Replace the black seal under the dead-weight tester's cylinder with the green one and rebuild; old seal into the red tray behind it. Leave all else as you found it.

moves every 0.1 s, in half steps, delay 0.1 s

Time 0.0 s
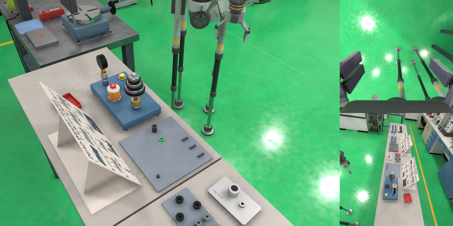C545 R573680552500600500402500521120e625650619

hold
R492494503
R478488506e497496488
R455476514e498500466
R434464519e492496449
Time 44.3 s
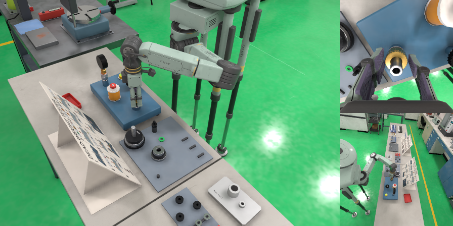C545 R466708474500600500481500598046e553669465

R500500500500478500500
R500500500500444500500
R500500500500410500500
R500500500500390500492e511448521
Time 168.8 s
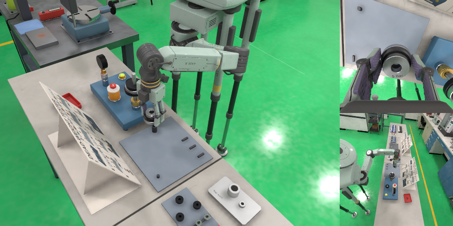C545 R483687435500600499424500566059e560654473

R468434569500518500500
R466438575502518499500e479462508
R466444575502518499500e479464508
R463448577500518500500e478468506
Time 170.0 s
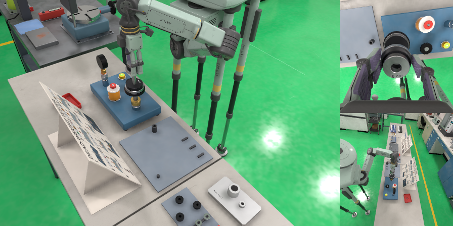C545 R466668474500600499453500588059e550642475

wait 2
R500496500
hold
R501498502
R501502502
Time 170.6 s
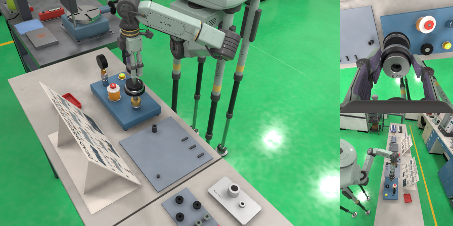C545 R466669474499600499452500588059e550643474

R501502502
R500502500
R500502500
R500504500
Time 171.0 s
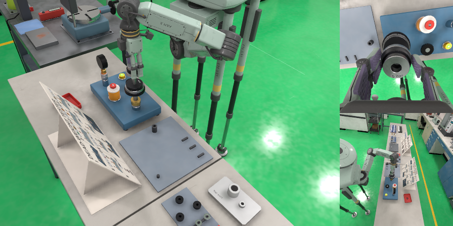C545 R466671474499600499452500588059e550643474

R500504500
R500506500
R501506502
R501508502
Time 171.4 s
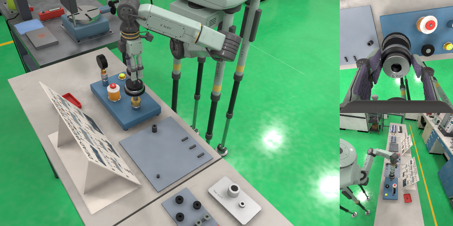C545 R466673474499600499452500588059e550644474

R501508502
R500508500
R500506500
R500506500
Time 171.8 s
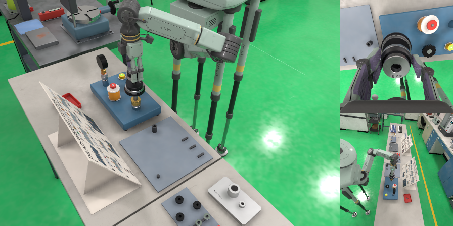C545 R466675474500600499452500588059e551646473

R500508500
R500508500
R500508500e504500502
R501506502e504500502
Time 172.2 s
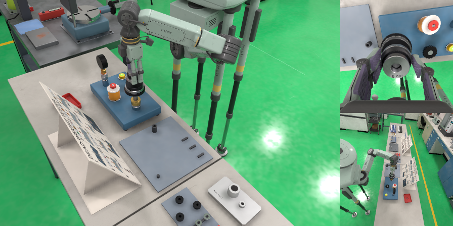C545 R466678474499600499452500588059e551646473

R501506502e503502501
R500508500e502502499
R500508500
R500506500
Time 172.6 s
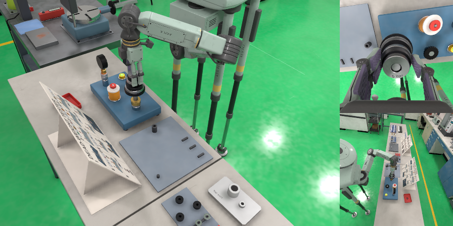C545 R466680474500600499452500588059e552647473

R501508502
R501508502
R500508500
R502506499
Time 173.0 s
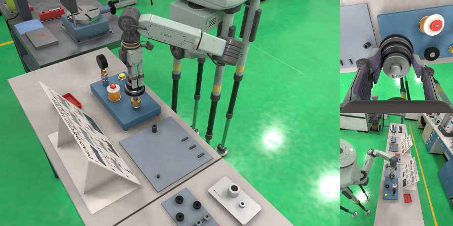C545 R466682474499600499452500588059e552648472

hold
R500498500
hold
hold
R500500500500500500513
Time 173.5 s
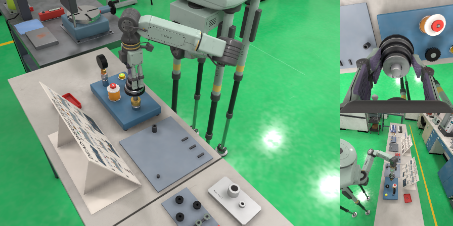C545 R466683474500600499452500588059e552649472

hold
hold
hold
hold
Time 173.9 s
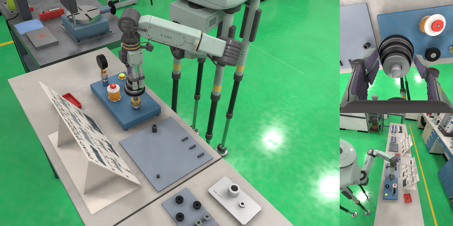C545 R466683474500600499452500588072e552649472

hold
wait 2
R501478502500500500538
R501454502
R500438500
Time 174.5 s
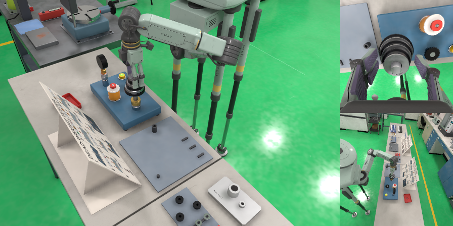C545 R466677474499600499452500588080e552647473

R499436503e487468513
R500446519e491468515
R503458538e496472517
R505474565e498480513
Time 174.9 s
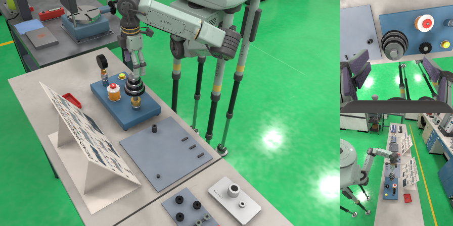C545 R466667478499600499452500588109e550641476

R506486586e491498496
R506496593e489502493
R504502587e492492503
R504502571e496486509
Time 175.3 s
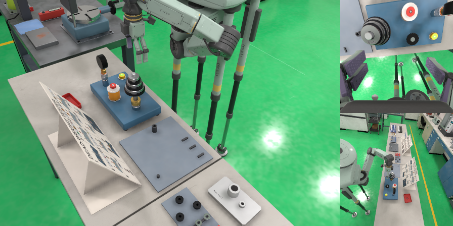C545 R468665496499600499452501588110e548639476

R504502552e498488508
R501504525
R500502507
hold
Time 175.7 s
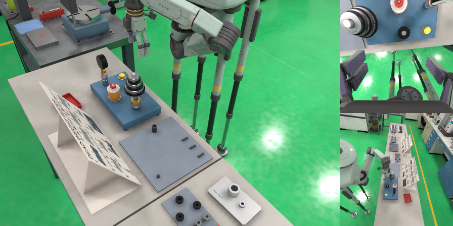C545 R468666503500600499452501588110e548637477

hold
hold
hold
hold
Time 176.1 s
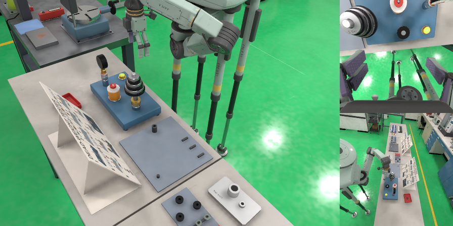C545 R468665503500600499452500588110e548637477

hold
hold
hold
hold
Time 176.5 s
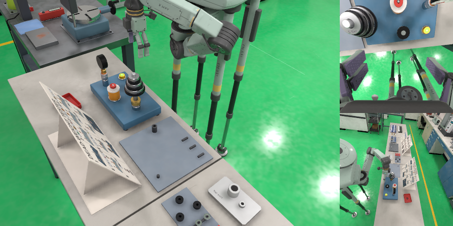C545 R468665503500600499452500588110e548638477

done
